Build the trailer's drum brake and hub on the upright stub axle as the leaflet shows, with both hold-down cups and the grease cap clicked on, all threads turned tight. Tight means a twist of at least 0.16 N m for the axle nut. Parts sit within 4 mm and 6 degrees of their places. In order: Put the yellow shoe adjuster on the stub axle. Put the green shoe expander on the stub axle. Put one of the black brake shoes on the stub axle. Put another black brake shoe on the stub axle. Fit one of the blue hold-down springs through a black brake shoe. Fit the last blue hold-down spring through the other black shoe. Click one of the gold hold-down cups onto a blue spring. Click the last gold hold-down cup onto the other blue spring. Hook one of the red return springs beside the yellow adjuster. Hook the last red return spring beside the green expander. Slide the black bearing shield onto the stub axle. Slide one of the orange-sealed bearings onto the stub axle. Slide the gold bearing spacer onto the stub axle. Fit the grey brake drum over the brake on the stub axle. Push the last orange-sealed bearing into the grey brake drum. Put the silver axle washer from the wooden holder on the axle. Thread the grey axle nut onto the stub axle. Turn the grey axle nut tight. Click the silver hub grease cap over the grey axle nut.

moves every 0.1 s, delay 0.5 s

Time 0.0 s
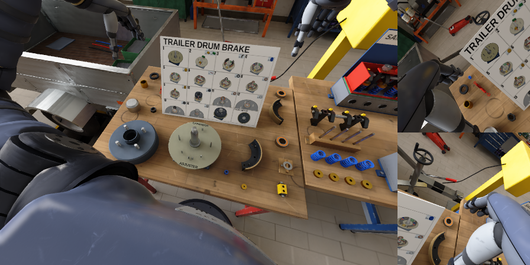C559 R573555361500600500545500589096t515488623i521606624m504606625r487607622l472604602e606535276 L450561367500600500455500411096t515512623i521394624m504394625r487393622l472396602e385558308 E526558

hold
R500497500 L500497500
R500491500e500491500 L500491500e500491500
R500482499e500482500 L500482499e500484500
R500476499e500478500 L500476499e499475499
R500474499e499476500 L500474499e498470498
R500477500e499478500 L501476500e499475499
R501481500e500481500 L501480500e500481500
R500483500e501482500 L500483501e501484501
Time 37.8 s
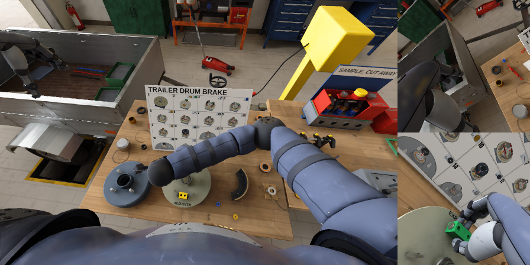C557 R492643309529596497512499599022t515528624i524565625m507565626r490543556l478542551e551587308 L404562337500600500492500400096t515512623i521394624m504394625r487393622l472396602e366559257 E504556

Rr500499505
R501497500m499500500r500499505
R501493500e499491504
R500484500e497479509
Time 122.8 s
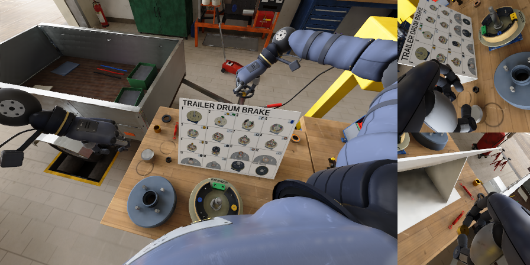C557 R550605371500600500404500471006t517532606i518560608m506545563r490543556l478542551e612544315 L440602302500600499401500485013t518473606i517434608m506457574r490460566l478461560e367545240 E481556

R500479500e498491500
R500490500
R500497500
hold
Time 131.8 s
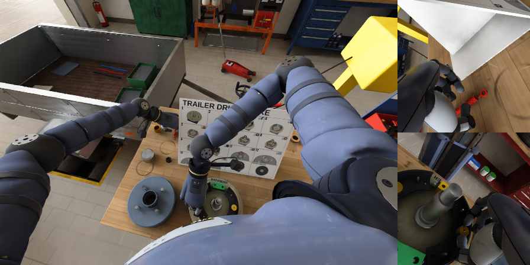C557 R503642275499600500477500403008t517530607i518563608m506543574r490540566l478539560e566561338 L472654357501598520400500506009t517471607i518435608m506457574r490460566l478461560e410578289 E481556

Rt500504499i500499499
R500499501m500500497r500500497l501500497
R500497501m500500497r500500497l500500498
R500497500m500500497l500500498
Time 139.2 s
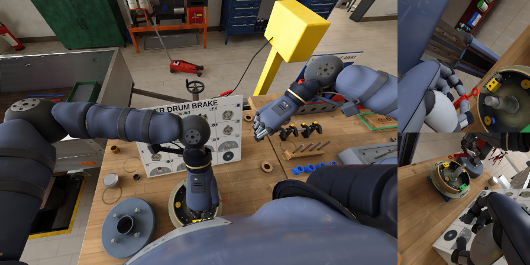C557 R556603316500600500412500452013t518527606i517566607m506543574r490541566l479539559e633555277 L505615270520598498505501600001t518465606i519444608m507455564r490457557l479458552e422560299 E481556

hold
hold
hold
L492501498500498500500
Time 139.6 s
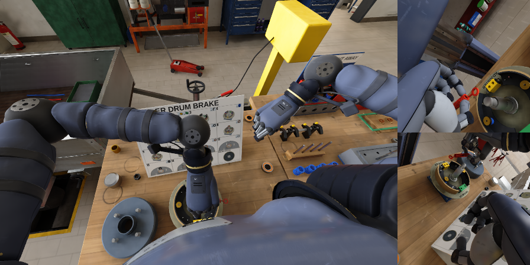C557 R557603316500600500412500452013t518527606i517566607m506543574r490541566l479539559e634555278 L505615270520598498505501600001t518465606i519444608m507455564r490457557l479458552e422560299 E481556

L483503496500496500500
L475510492501493499500
L472517486501491499500
L481524480500492500500e476509487
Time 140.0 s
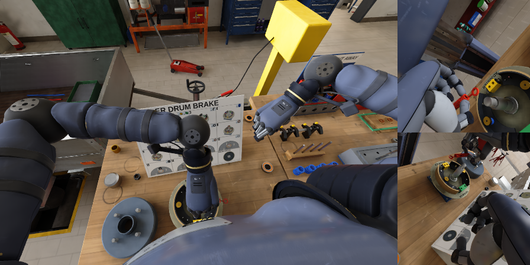C557 R557603316500600500412500452013t518527606i517566607m506543574r490541566l479539559e634555278 L505615270520598498505501600001t518465606i519444608m507455564r490457557l479458552e422560299 E481556

L494529479500494500500
L504533487500496500500i501505497
L509534497500497500500t501495499i501506496
L507529503t501494498m500500499r499500499
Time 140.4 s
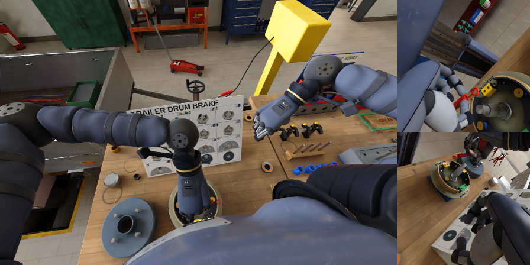C557 R557603316500600500412500452013t518527606i517566607m506543574r490541566l479539559e633555278 L498617268521598500499500600001t518465606i519444608m507455564r490457557l479458552e414561295 E481556

L503521503i501507495
L500511502500500500500i501507496l500500499
Lt500497499i501504497
L500500500
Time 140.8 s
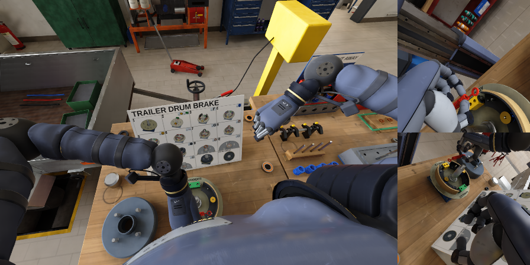C556 R557603316500600500412500452013t518527606i517566607m506543574r490541566l479539559e634555278 L494629261521598503489500599001t518465606i519444608m507455564r490457557l479458552e408568292 E481556

Lm500500501l500500501
L500500500r500500501
L500501500500502499500
L501502499500505499500
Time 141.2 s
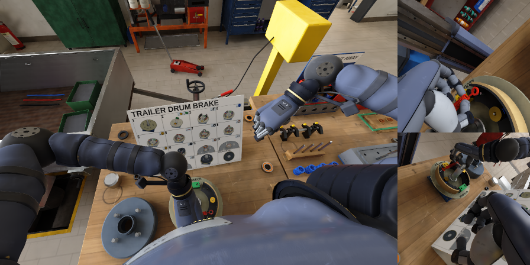C557 R557603316500600500412500452013t518527606i517566607m506543574r490541566l479539559e634555278 L496639262521598503488500599001t518465607i519444608m507455563r490457557l478458551e411574291 E481556

L501503499
L500505500
L500506500
L500507500
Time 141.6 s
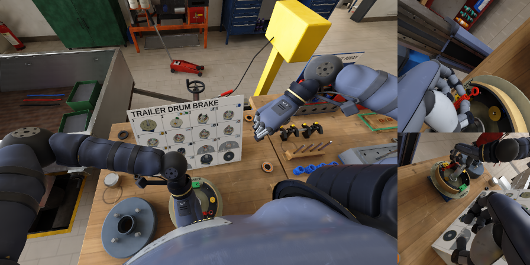C557 R557603316500600500412500452013t518527606i517566607m506543574r490541566l479539559e634555278 L496639262521598503488500599001t518466607i519444607m507455564r489457556l478458551e410574291 E481556

L500507500
L500507500e501501500
Le501499501
hold
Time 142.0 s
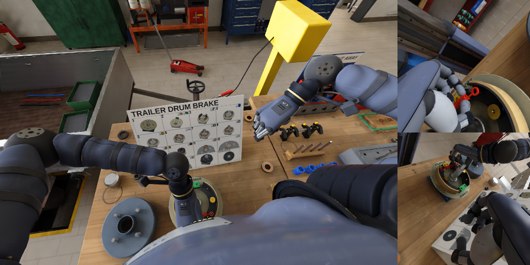C557 R557603316500600500412500452013t518527606i517566607m506543574r490541566l479539559e634555278 L496641262522598502492500600001t518466607i519444607m507455564r490458557l478458552e412575291 E481556

L500500500
hold
Lt500497499i501503498
Lt500499500i500501500
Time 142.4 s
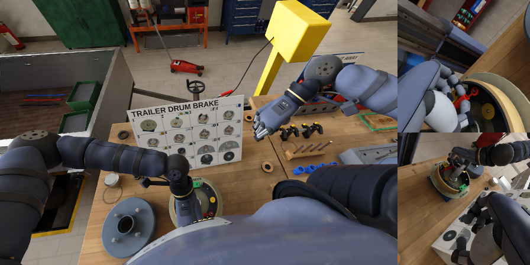C557 R557603316500600500412500452013t518527606i517566607m506543574r490541566l479539559e634555278 L496644262522598502492500600001t518466607i519444607m507455564r490458557l478458552e412576291 E481556

Lt500501500i500499500
Lt500502500i499498500
Lt500504500i500497499
Lt500503500i499496500m500500501r500500501l500500501
Lt500501499m500501505r500500502
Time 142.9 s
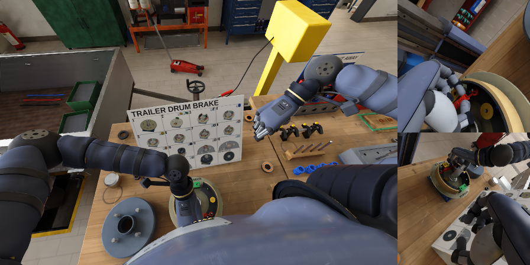C557 R557603316500600500412500452013t518527606i517566607m506543574r490541566l479539559e634555278 L496644262522598502492500600001t518466607i519443607m507455564r490458557l478458552e412576291 E481556

Lm500501507r501503504l501502503
Lm500501507r500503504l501501503
Li500499500m500500505r500501503l501503504
L500499499r500500502l501502503
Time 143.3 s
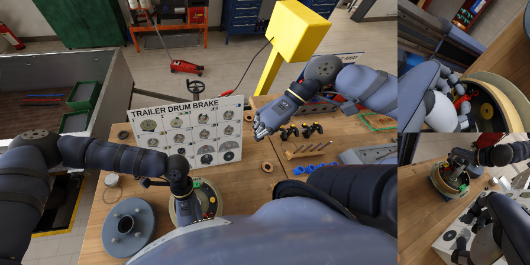C557 R557603316500600500412500452013t518527606i517566607m506543574r490541566l479539559e634555278 L496644262522598502492500600005t518469607i518441607m507455564r490458557l478458552e412576291 E481556

L500494499m500500502r500500502l501501503
L499488500500499500500r500500502
L497478502500495500500r500500502
L494469504500489501500r500500502l500500501
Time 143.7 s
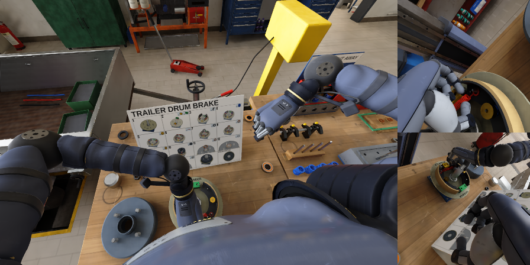C557 R557603316500600500412500452013t518527606i517566607m506543574r490541566l479539559e634555278 L496644262522598502492500600006t518469606i518438608m507457571r490460561l478460555e412576291 E481556

L484464511499481503500r500500502l500500501
L474463518499475504500e457469480
L467465522499473503500e454468471
L465467523498474503500e456472466
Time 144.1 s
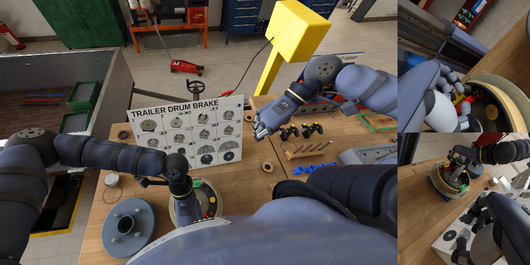C557 R557603316500600500412500452013t518527606i517566607m506543574r490541566l479539559e634555278 L496640262522598502490500600006t518469606i518438608m507457574r490460564l479461558e412575291 E481556

L465469524497474503500e459476462
L465471525497473503500e464477460
L464472527498472503500
L464472527497472503500
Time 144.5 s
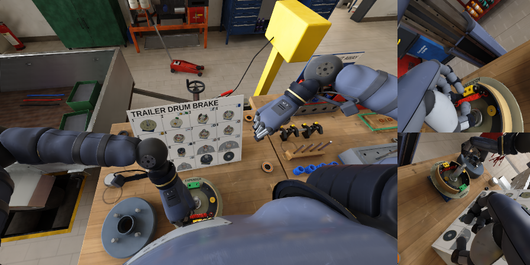C557 R557603316500600500412500452013t518527606i517566607m506543574r490541566l479539559e634555278 L488625268516598507461499592006t518469606i518438608m507457574r490460566l479461559e399565286 E481556

L463472526497473502500
L463472526497474502500
L463473527497474502500e488486469
L464474528496474501500e490486472
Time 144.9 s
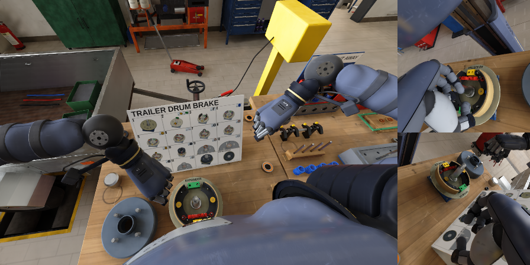C557 R557602316500600500412500452013t518527606i517566607m506543574r490541566l479539559e634555278 L472611279509599509427500568006t518469606i518438608m507457574r490460566l479461559e381553270 E481556

L466475526496473501500
L469478523496474501500
L479486515498479501500
L490494507499486500500
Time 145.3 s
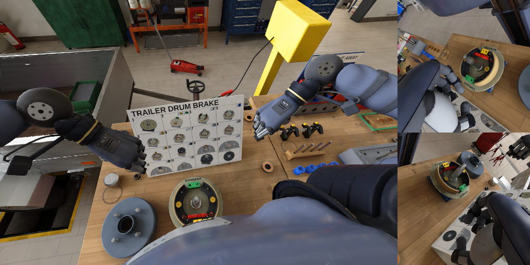C557 R557602316500600500412500452013t518527606i517566607m506543574r490541566l479539559e634555278 L455598291503600506406500533006t518469606i518438608m507457574r490460566l479461559e371547253 E481556

L498498502499493500500
L500499501
hold
hold
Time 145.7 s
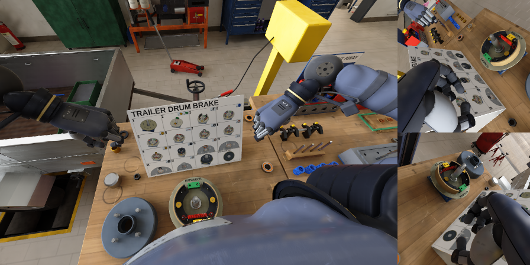C557 R557603316500600500412500452013t518527606i517566607m506543574r490541566l479539559e634555278 L441588301500600501400500494007t518469606i518438608m507457574r490460566l479461559e368542242 E481556

B500500499
B501500492
B504500478
L501500501 B507500462
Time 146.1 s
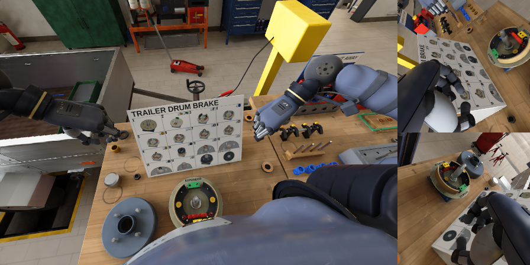C557 R557603316500600500412500452013t518527606i517566607m506543574r490541566l479539559e634555278 L440587302500600500401500485007t518469606i518438608m507457574r490460566l479461559e367542239 E481556

R502501501 B509500449
B510499440
L502500501 B511499433
B512499430
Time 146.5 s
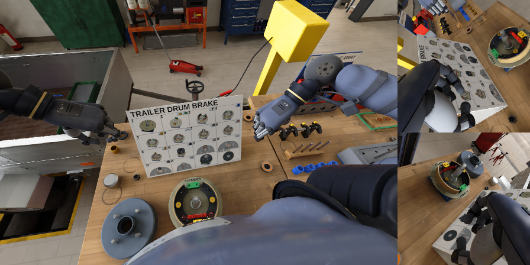C556 R557603316500600500412500452013t518527606i517566607m506543574r490541566l479539559e634555279 L440587302500600500401500485007t518469606i518438608m507457574r490460566l479461559e368542238 E481556

B512499431
B511499436
B509499444
B507499454
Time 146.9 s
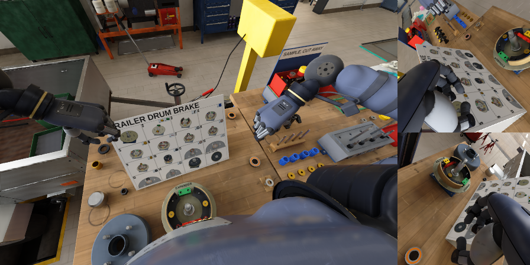C557 R557603316500600500412500452013t518527606i517566607m506543574r490541566l479539559e633555280 L440587302500600500401500485007t518469606i518438608m507457574r490460566l479461559e367542235 E481556

L499499498 B505500467
B503500483
R498499500 L498500498
hold
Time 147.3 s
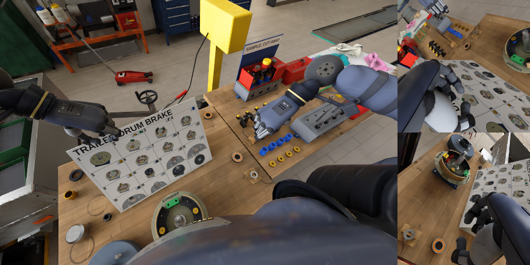C557 R557603316500600500412500452013t518527606i517566607m506543574r490541566l479539559e633555279 L440587303500600500401500485007t518469606i518438608m507457574r490460566l479461559e367542236 E481556

hold
hold
hold
E502500
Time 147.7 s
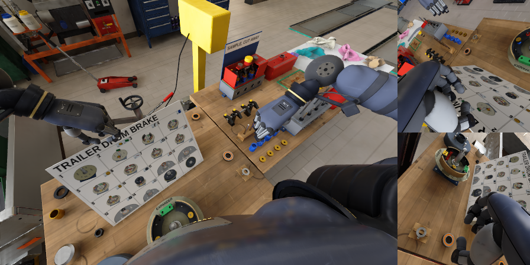C557 R557603316500600500412500452013t518527606i517566607m506543574r490541566l479539559e633555277 L440587303500600500401500485007t518469606i518438608m507457574r490460566l479461559e367542239 E481556

E519500
E548500
E577500
E594500
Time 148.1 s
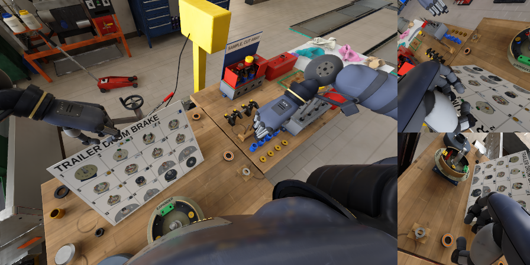C557 R557603316500600500412500452013t518527606i517566607m506543574r490541566l479539559e634555278 L440587302500600500401500485007t518469606i518438608m507457574r490460566l479461559e368542239 E481556

E589500
E564500
hold
hold
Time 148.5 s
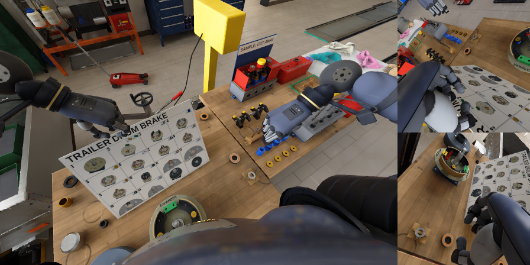C557 R566603309500600500407500462013t518527606i517566607m506543574r490541566l479539559e638555263 L448587309500600500400500496007t518469606i518438608m507457574r490460566l479461559e369542255 E488556

hold
hold
hold
hold
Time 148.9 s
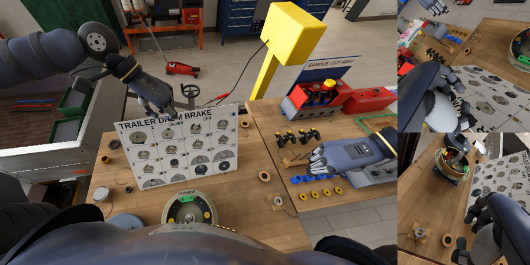C557 R588603283500600500400500496013t518527606i517566607m506543574r490541566l479539559e639555214 L477587323500600500405500531007t518469606i518438608m507457574r490460566l479461559e384542299 E508556

L497495504500505500500t500502500i500498500
L492491509500511500500
L483490521500518500500
L475492532500524500500
L469494537500528500500
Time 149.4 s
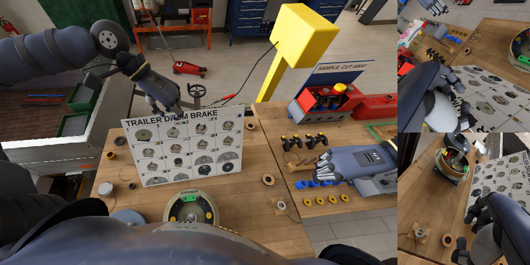C557 R589603280500600500400500499013t518527606i517566607m506543574r490541566l479539559e639555210 L480587324500600500406500534007t518469606i518438608m507457574r490460566l479461559e386542303 E509556

L465495539500529501500e519497517
L463495539500529501500e521497518
L464496536500528501500e523497519
L470503529500525501500e520499515
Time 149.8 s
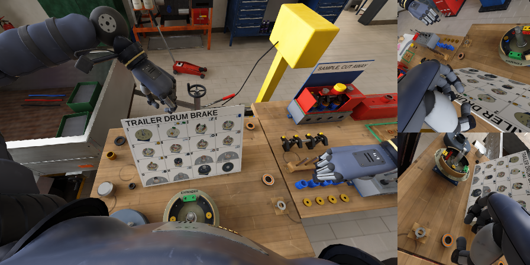C556 R589603280500600500400500499013t518527606i517566607m506543574r490541566l479539559e639555210 L474584331500600500415500552009t518470606i518436608m507457574r490460566l479461559e388542305 E509556

L478510522501522501500e517502512
L488520512501513501500e509508507
L496529504e503511504
L499534500500501501500e500512501
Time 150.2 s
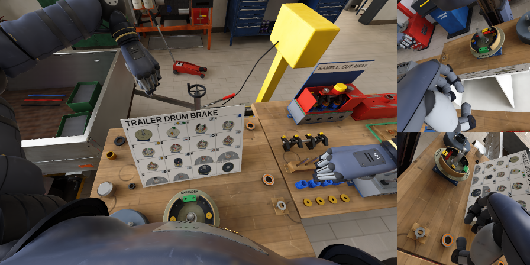C557 R589603280500600500400500499013t518527606i517566607m506543574r490541566l479539559e639555210 L459581347501600500444501583009t518471606i518436608m507457574r490460566l479461559e396542312 E509556

L499534499e499513500
L500533500e499514500
L500533500e500512501
L500533500
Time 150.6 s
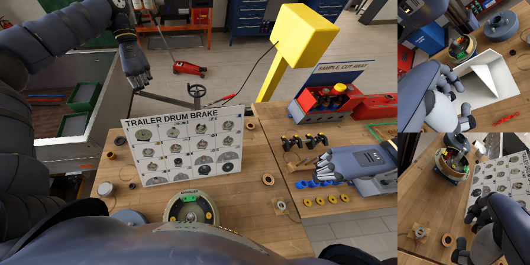C557 R589603280500600500400500499013t518527606i517566607m506543574r490541566l479539559e639555210 L451588355501600500467501594009t518471606i518436608m507457574r490460566l479461559e402543317 E509556

L500533500
L500532500
L500533500
L500533500
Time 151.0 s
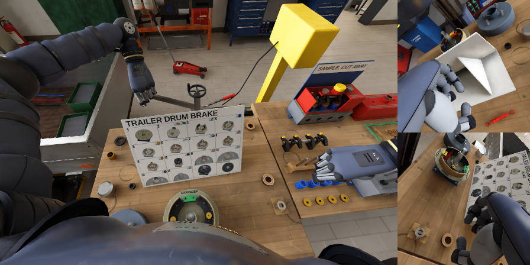C557 R589603280500600500400500499013t518527606i517566607m506543574r490541566l479539559e639555210 L451603355500600500468500595009t518471606i518436608m507457574r490460566l479461559e402550317 E509556

L500533500e505511502
L500533500e505510501
L500532500
L500533499
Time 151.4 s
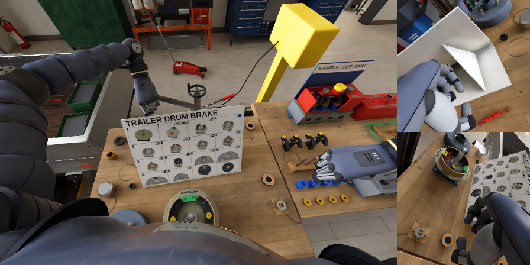C557 R589603280500600500400500499013t518527606i517566607m506543574r490541566l479539559e639555210 L451617355500600500468500595009t518471606i518436608m507457574r490460566l479461559e403555318 E509556

L500533500
L500532500
L500531500
L500527500e509511502
